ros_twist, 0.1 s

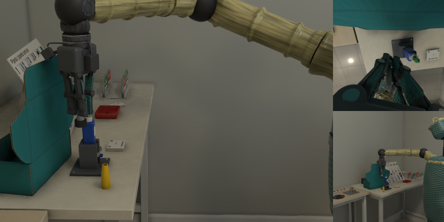R 785 38 191, 1 0 -100, -28 -96 0, 9. Camera 436 925 485, 15 -94 -31, -99 -16 1

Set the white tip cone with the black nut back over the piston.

twist: {linear: {x: 0.016, y: -0.151, z: 0.143}, angular: {x: 0.00, y: -0.01, z: -0.23}}
gripper: {position: 0.000}
